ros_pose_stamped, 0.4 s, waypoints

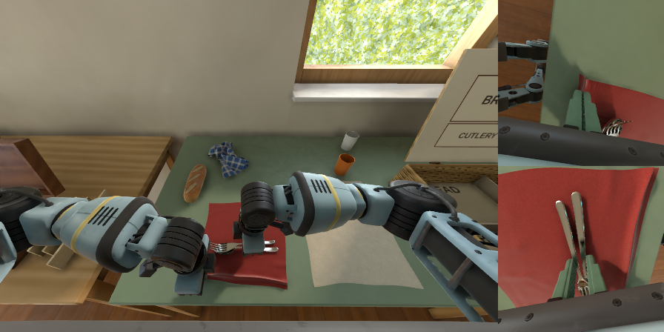R 371 6 27, -3 11 -99, -99 -11 1, 18. L 298 122 18, -1 0 -100, 100 1 -1, 2. Base. Head 0 45. Camera 188 0 531, 71 0 -70, 0 -100 0
right_pose: {position: {x: 0.3705, y: 0.0058, z: 0.0273}, orientation: {x: -0.744, y: 0.666, z: 0.046, w: 0.032}}
right_gripper: {position: 0.0176}
left_pose: {position: {x: 0.2982, y: 0.1223, z: 0.0183}, orientation: {x: -0.705, y: -0.709, z: 0.003, w: 0.004}}
left_gripper: {position: 0.0017}
base: {forward: 0.0000, left: 0.0000, turn_left: 0.000}
head: {pan: 0.002, tilt: 0.782}

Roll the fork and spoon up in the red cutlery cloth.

right_pose: {position: {x: 0.3625, y: -0.0038, z: 0.0560}, orientation: {x: -0.741, y: 0.669, z: 0.047, w: 0.032}}
right_gripper: {position: 0.0296}
left_pose: {position: {x: 0.2984, y: 0.1223, z: 0.0177}, orientation: {x: -0.705, y: -0.709, z: 0.003, w: 0.003}}
left_gripper: {position: 0.0000}
base: {forward: -0.0008, left: -0.0003, turn_left: 0.000}
head: {pan: 0.002, tilt: 0.784}
